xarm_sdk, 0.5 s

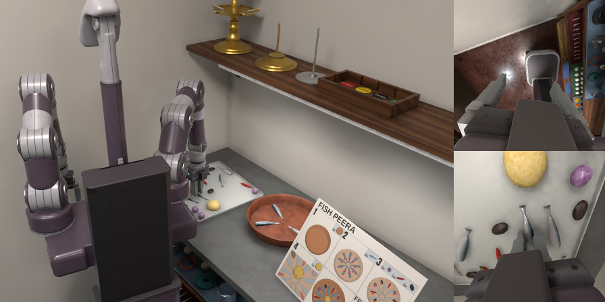R 330 -402 19, 0 1 -100, -33 95 1, 19. L 293 128 136, -1 0 -100, -26 -97 0, 94. Base. Camera -1173 246 1118, 78 -40 -48, -45 -89 3
right.set_servo_cartesian([329.9, -402.5, 18.7, 179.7, 0.1, -161.0])
right.set_gripper_position(174)
left.set_servo_cartesian([293.5, 128.2, 136.3, 179.9, 0.4, -15.2])
left.set_gripper_position(850)
base.move(0.0, 0.0, 0.0)

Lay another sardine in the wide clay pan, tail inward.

right.set_servo_cartesian([320.1, -409.5, 55.5, 179.8, 0.2, -161.0])
right.set_gripper_position(156)
left.set_servo_cartesian([293.3, 128.1, 136.4, 179.9, 0.3, -15.2])
base.move(0.0, -0.1, 0.0)
